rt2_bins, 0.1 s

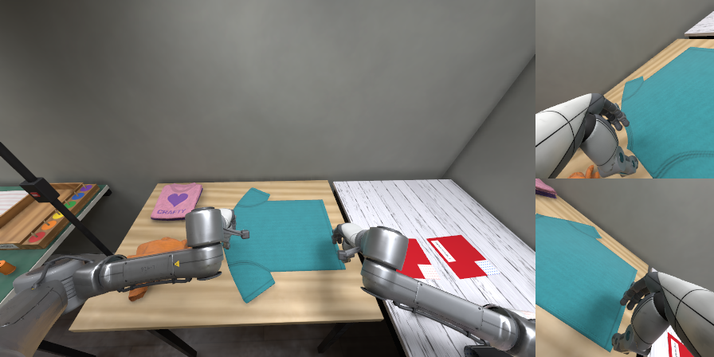R 470 -254 79, 0 0 -100, 100 0 0, 50, tips 13 18 134, 25 83 135, 6 84 135, -11 83 131. L 508 112 118, 0 0 -100, -100 0 0, 53, tips 13 -16 134, 25 -84 135, 6 -86 135, -11 -87 131. Base. Camera 139 -3 675, 76 -2 -65, -3 -100 0

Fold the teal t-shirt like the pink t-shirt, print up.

0 128 128 125 128 128 128 150 128 128 128 128 128 128 128 127 128 128 127 128 119 123 121 128 128 128 144 128 127 128 128 130 128 128 129 128 128 129 128 128 128 128
